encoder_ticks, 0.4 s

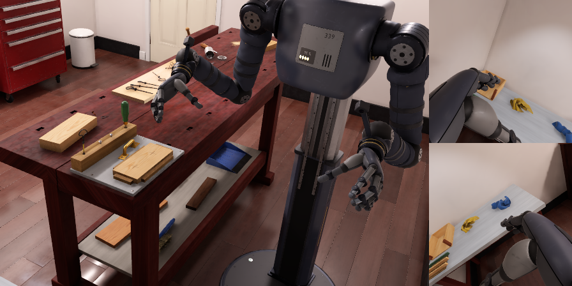R joints -16 13 29 137 57 -67 50, 427 -257 308, 42 81 -41, 86 -50 -9, 96, tips 15 -12 123, 21 106 124, 4 106 125, -13 107 122, -28 104 102. L joints -11 13 0 135 -8 -46 81, 513 238 318, 79 -45 -42, -58 -77 -28, 96, tips 15 12 123, 21 -106 124, 4 -106 125, -13 -107 122, -28 -104 102. Torso joints 916. Base. Camera 1319 415 848, -74 -45 -50, -56 83 7
1867,2194,2381,3611,2700,1287,2620,96,15,-12,123,21,106,124,4,106,125,-13,107,122,-28,104,102,1928,2194,2047,3582,1951,1529,2974,96,15,12,123,21,-106,124,4,-106,125,-13,-107,122,-28,-104,102,916,0,0,2048

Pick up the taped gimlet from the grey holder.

1864,2194,2384,3613,2704,1287,2619,96,15,-12,123,21,106,124,4,106,125,-13,107,122,-28,104,102,1925,2194,2047,3586,1951,1529,2974,96,15,12,123,21,-106,124,4,-106,125,-13,-107,122,-28,-104,102,916,120,0,2044
